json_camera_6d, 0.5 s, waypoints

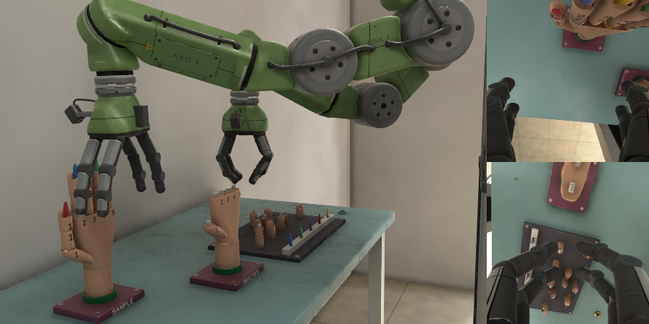R 4 30 1104, 1 99 16, -98 -2 20, 21, tips 19 -19 145, 18 18 145, -18 18 145, -18 -17 145. L -181 49 800, 3 99 16, 39 -16 91, 126, tips 18 74 147, 18 -74 147, -18 -74 147, -18 74 147. Base. Camera 1185, -3 -99 -16
{"right": {"position": [0.004, 0.030, 1.104], "rotation": [-0.205, 0.155, -0.967, -0.979, -0.024, 0.203], "gripper": 0.021, "thumb": [0.019, -0.019, 0.145], "index": [0.018, 0.018, 0.145], "middle": [-0.018, 0.018, 0.145], "ring": [-0.018, -0.017, 0.145]}, "left": {"position": [-0.181, 0.049, 0.800], "rotation": [-0.922, -0.033, 0.386, 0.386, -0.164, 0.908], "gripper": 0.126, "thumb": [0.018, 0.074, 0.147], "index": [0.018, -0.074, 0.147], "middle": [-0.018, -0.074, 0.147], "ring": [-0.018, 0.074, 0.147]}, "base": [0.000, 0.000, 0.000]}

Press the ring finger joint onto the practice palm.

{"right": {"position": [0.019, 0.086, 1.301], "rotation": [0.157, 0.158, -0.975, -0.987, 0.054, -0.151], "gripper": 0.027, "thumb": [0.019, -0.022, 0.147], "index": [0.018, 0.022, 0.147], "middle": [-0.018, 0.022, 0.147], "ring": [-0.018, -0.021, 0.147]}, "left": {"position": [-0.181, 0.050, 0.800], "rotation": [-0.922, -0.033, 0.386, 0.386, -0.163, 0.908], "gripper": 0.126, "thumb": [0.018, 0.074, 0.147], "index": [0.018, -0.074, 0.147], "middle": [-0.018, -0.074, 0.147], "ring": [-0.018, 0.074, 0.147]}, "base": [0.000, 0.000, 0.000]}
